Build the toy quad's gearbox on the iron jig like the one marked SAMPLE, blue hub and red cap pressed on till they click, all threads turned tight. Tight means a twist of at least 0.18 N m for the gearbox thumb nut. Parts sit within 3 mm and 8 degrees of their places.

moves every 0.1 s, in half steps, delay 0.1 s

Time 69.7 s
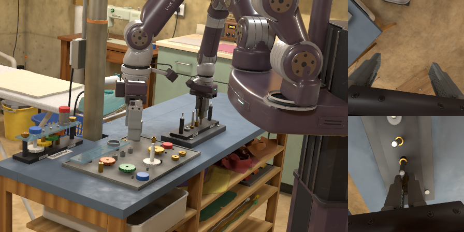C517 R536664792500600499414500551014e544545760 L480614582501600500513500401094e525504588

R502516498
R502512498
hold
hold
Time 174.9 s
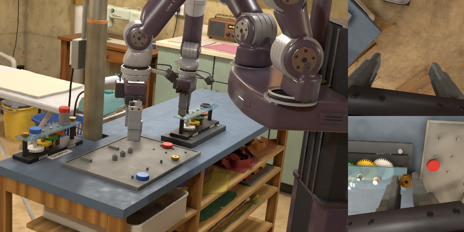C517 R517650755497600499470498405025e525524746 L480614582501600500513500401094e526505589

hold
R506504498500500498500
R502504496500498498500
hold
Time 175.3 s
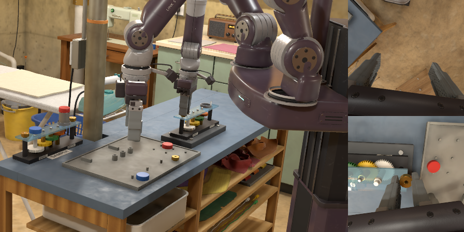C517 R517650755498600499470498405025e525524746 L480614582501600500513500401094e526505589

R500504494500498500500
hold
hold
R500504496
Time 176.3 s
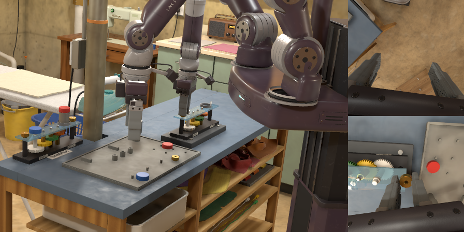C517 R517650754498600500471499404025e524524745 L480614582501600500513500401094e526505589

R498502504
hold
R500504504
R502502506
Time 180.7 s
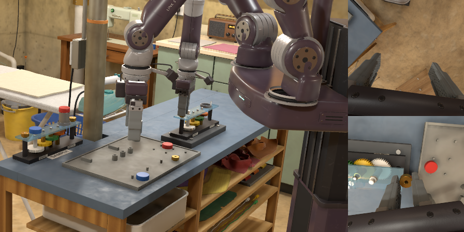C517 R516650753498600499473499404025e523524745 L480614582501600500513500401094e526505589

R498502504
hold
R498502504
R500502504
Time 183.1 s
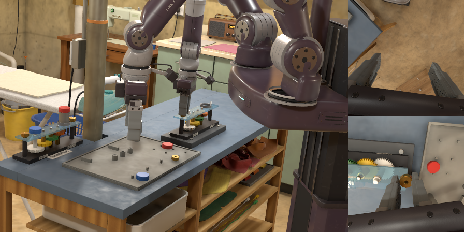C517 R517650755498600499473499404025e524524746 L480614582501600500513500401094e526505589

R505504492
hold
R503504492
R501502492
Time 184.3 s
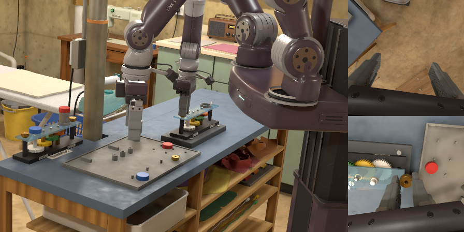C517 R517650753498600500473499404025e524524745 L480614582501600500513500401094e526505589

R496502500
hold
R498502502
R496502504
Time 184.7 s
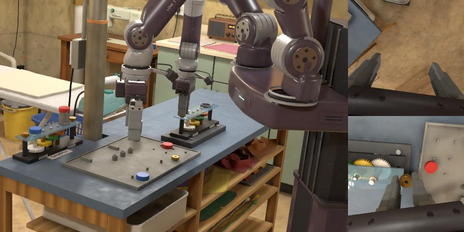C517 R516650753498600499473499404025e523524745 L480614582501600500513500401094e526505589

R498502506
hold
R500502506
hold
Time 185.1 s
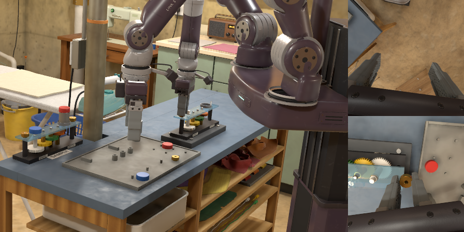C517 R516650754498600499473499404025e523524746 L480614582501600500513500401094e526505589

R504502504
R506502504
hold
R506502500
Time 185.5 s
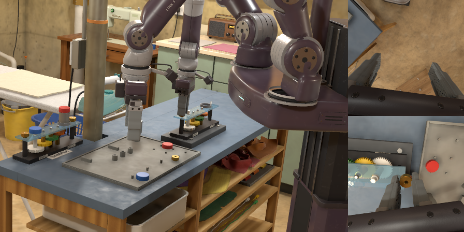C517 R516650754498600499473499404025e523524746 L480614582501600500513500401094e526505589

R506502496500504500500
hold
hold
R502504498500496500500
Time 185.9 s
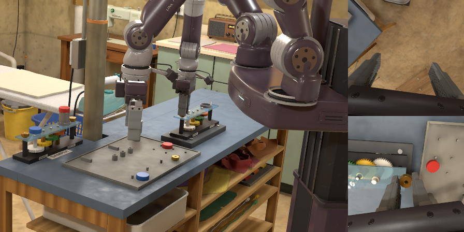C517 R516650754498600500472499404025e523524746 L480614582501600500513500401094e526505589

R502502496500492500500
R502502496498496500500
R500502496498504500500
R500504498498508500500
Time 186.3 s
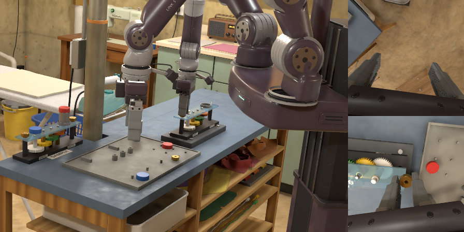C517 R516650754498600500475499403025e523524746 L480614582501600500513500401094e526505589

R500502498
R500502498500496502500
R500502498500492502500
hold
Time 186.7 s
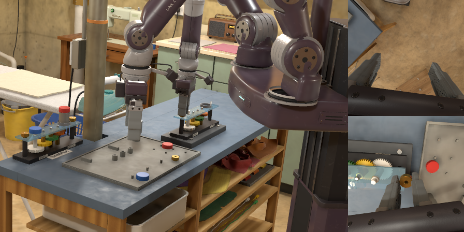C517 R516650754498600500473499404025e523524745 L480614582501600500513500401094e526505589

R500502500498502500500
R498504502498508500500
hold
R502502500500498500500
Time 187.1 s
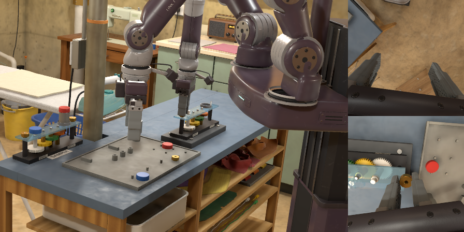C517 R516650754498600500472499404025e523524745 L480614582501600500513500401094e526505589

R502502502500492500500
R502502504
R502502504498500500500
R504502500498506500500
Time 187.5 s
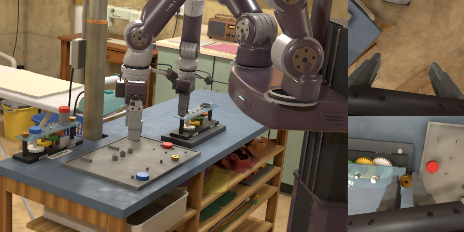C517 R516650754498600500474499403025e523524746 L480614582501600500513500401094e526505589

R504502500500508500500
R504502498500502500500
R506502496500494502500
R504502496500494502500
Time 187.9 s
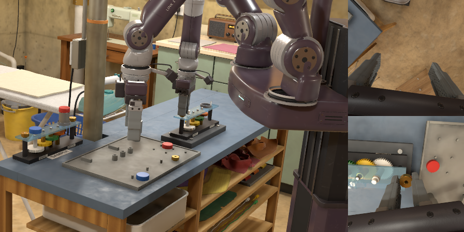C517 R516650754498600500472499404025e523524746 L480614582501600500513500401094e526505589

R504502494
R500502494498504500500
R498504494498508500500
R498504498498502500500
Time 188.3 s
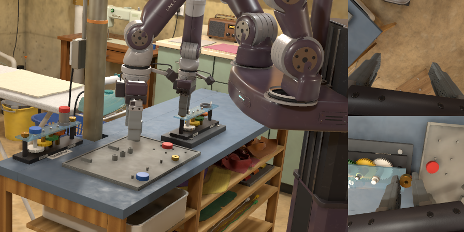C517 R516650754498600500473499404025e524524745 L480614582501600500513500401094e526505589

R498502498498496500500
R498502498500494500500
R498502502
R498502504498502500500
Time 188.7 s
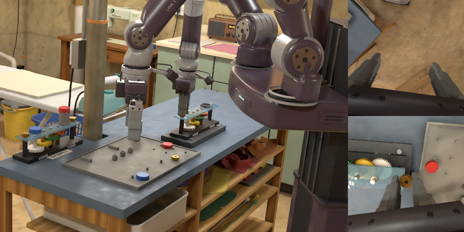C517 R516650754498600500474500404025e523524745 L480614582501600500513500401094e526505589

R498502504498506500500
hold
R500502502500502502500
hold
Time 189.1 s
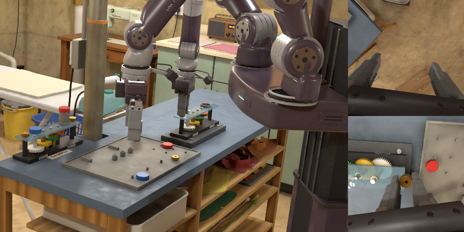C517 R516650754499600499471499404025e522524746 L480614582501600500513500401094e526505589

hold
R502502502500522498500
R502502504500548496500
R502502502500562498500
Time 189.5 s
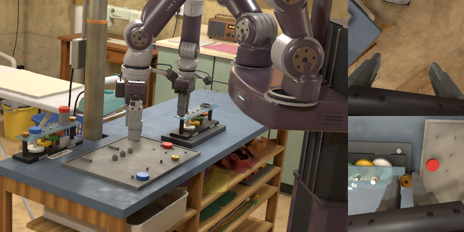C517 R516650754499600500464499407025e522524746 L480614582501600500513500401094e526505589

R502502502500572500500
R504502502500578500500
R504502502500580500500
R502502502498582500500
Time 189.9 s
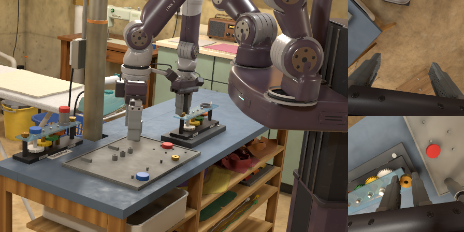C517 R516650755499600501421500438024e521524747 L480614582501600500513500401094e526505589

R502502502498582500500
R504500504500568500500
R504498502502536500500
hold
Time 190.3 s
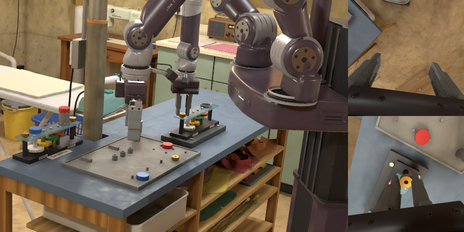C517 R516651755499600500400499493025e521525747 L480614582501600500513500401094e526505589

hold
R502496504502498500511
hold
hold
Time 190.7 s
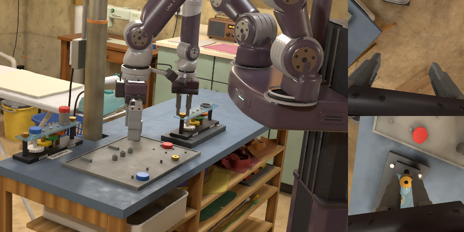C517 R516651755500600500400500497026e521525747 L480614582501600500513500401094e526505589

hold
hold
R500498498500490500500
R500498498500478500500
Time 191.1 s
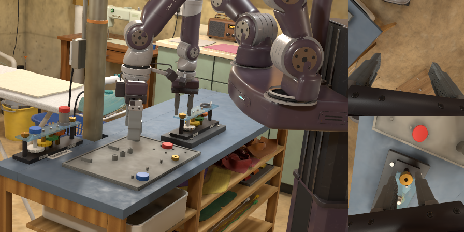C517 R516651755500600500400500497036e521525747 L480614583501600500513500401094e526505589

R502496498500472500500
R502498500500472502500
R502498500500472502500
R502498498500472500500
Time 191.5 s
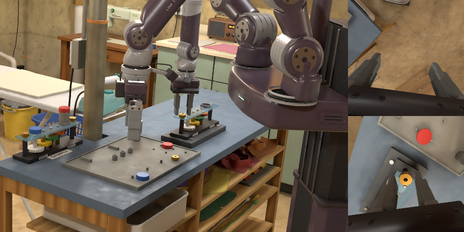C517 R515651756499600500403499478036e522525747 L480614582501600500513500401094e526505589

R502498496500470500500
R502498496500446500500
R502498498500418500500
R502498498500404500500
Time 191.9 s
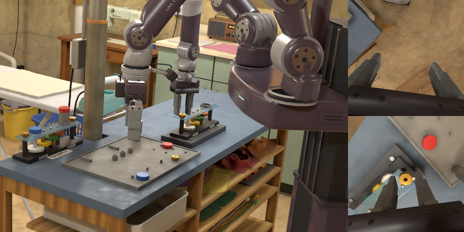C517 R515651755499600500414499449036e522525747 L480614582501600500513500401094e526505589

R504498498500402500500
R502498498500402500500
R502498498500402500500
R502498498500402500500
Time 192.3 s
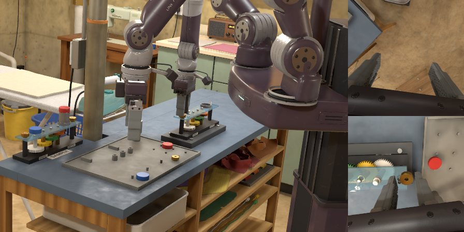C517 R515651755499600499472499404036e522525748 L480614582501600500513500401094e526505589

R502498498500402500500
R502498498500402500500
R502498498502402500500
R504500496502412500500
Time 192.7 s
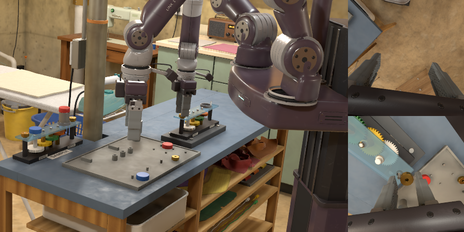C517 R516651755499600499547499412036e522525748 L480614582501600500513500401094e526505589

R504500496500450500500
R502498498500486500500
hold
hold
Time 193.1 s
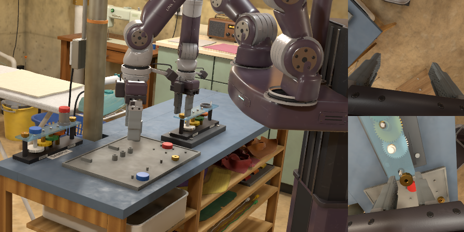C517 R516651755500600499579500439036e522525748 L480614582501600500513500401094e526505589

R502498498500500500465
hold
hold
R502498498
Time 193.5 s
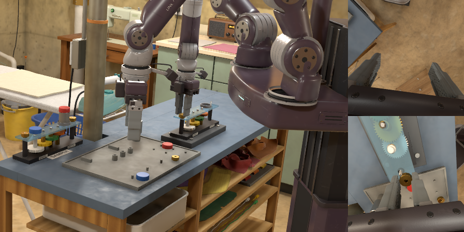C517 R516651755500600499579500439025e522525748 L480614582501600500513500401094e526505589

R502498498502524500500
R504498498502566500500
R504498498500594500500
R506500496500604500500
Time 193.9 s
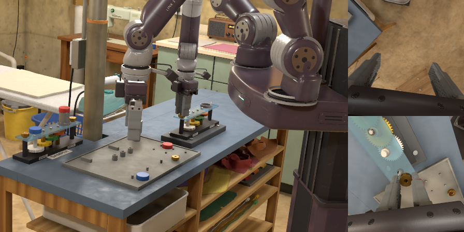C517 R515651755499600500555500417025e521525747 L480614582501600500513500401094e526505589

R510500495500606498500
R515500491500608498500
R519500487498596498500
R521500483498566498500
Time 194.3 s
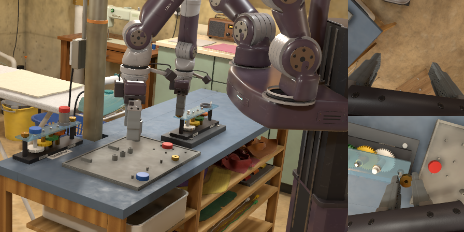C517 R513651757498600501479501402024e521524747 L479614583501600500513500401094e526505589

R521500481498544498500
R523502479498538496500
R524502477498538496500
R522502477496538496500
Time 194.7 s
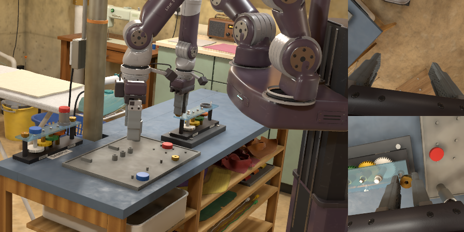C517 R514651758498600501447500415025e522524747 L480614583501600500513500401094e526505588

R517502479498536498500
R513502483498536498500
R499506480496534502500
R497506492498528500500
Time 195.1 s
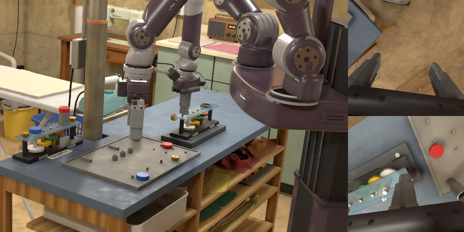C517 R517650756500600501425501434000e522524747 L481614582501600500513500401094e526505588

R498506496498514502500
R500500500500494500500
hold
hold
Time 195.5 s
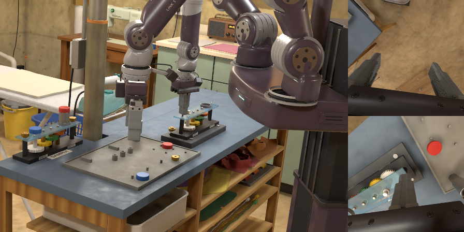C517 R516650756501600502421502438000e521524747 L480614582501600500513500401094e526505589

hold
hold
hold
L502500498
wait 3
R502500496
hold
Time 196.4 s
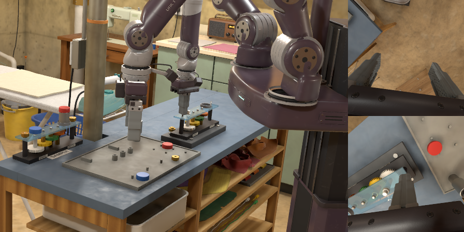C517 R516650756501600502421502438000e521524747 L480614582501600500513500401094e526505589

R502500496498500500500
hold
Re506504494
Re507504492
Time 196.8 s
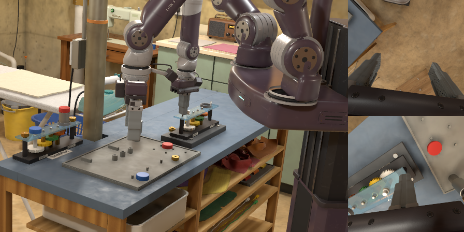C517 R516650756501600502421501438000e521524747 L480614582501600500513500401094e526505589

Re509504489
R502500496e513506485
R502494496e504496496
R502474496e509478489
R502454496
R502442496498500502500
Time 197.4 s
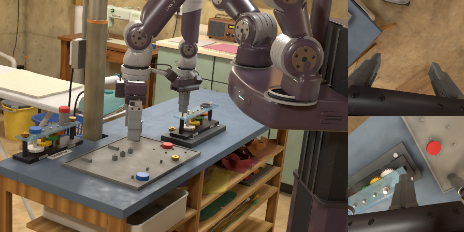C517 R516647756501600502421502438000e522522746 L480614582501600500513500401094e526505589

R502452496
R504476496
hold
hold
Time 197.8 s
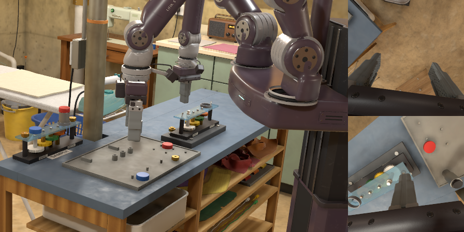C517 R516639755500600501421501438000e525514742 L480614582501600500513500401094e526505589

hold
hold
hold
R504498498
R504498498
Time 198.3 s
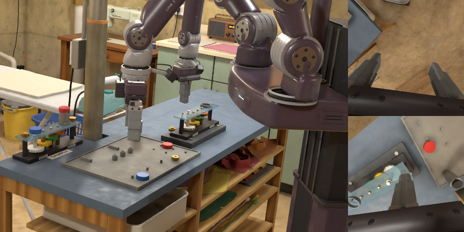C517 R516640755500600501421501438000e525514742 L480614582501600500513500401094e526505589

hold
hold
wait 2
R502498500
R499500510500496500500
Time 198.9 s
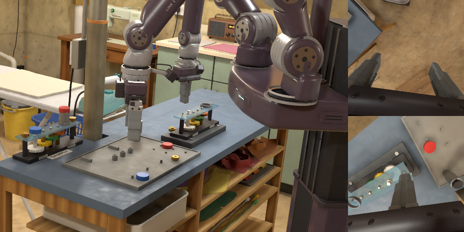C517 R516640756500600501421501438000e525514742 L480614582501600500513500401094e526505589

R493504522500490500500
R488510533500486498500
R483514541500482498500
R481516547500478500500e497528516
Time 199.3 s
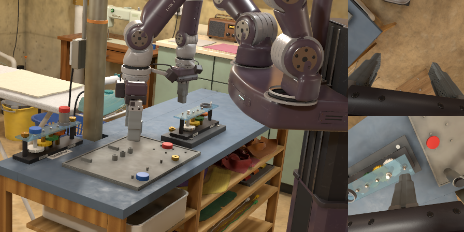C517 R514641762501600501427501432000e525516744 L480614582501600500513500401094e526505589

R483516547500476502500
R485514541500478502500
R488514535500478500500
R492512528500480500500
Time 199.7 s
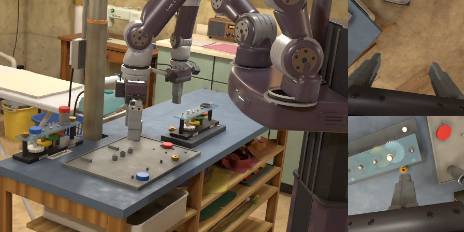C517 R510645772501600500440501420000e524523748 L480614582501600500513500401094e526505589

R495508520500486502500
R497504512500490502500
Re500504502
hold
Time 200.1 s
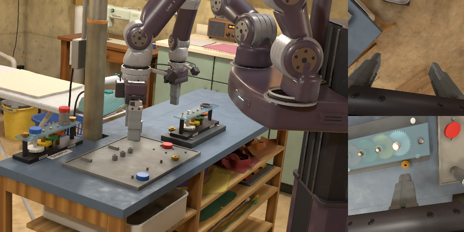C517 R508647776500600499449500414000e524527750 L480614582501600500513500401094e526505589

R502498498
hold
Re500500500
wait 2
R502512498502500502537
R502528498
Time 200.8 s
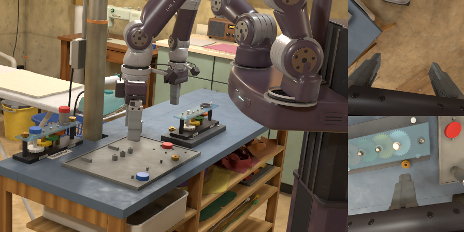C517 R508648776500600500449500414000e524527750 L480614582501600500513500401094e526505589

R502536498
R500538498
R500534496
R502524496
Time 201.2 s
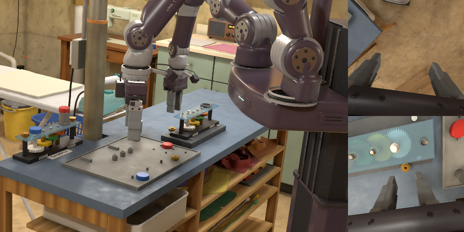C517 R508656776500600500449500414037e523534753 L480614582501600500513500401094e526505589

R502510498
R502500498
hold
hold
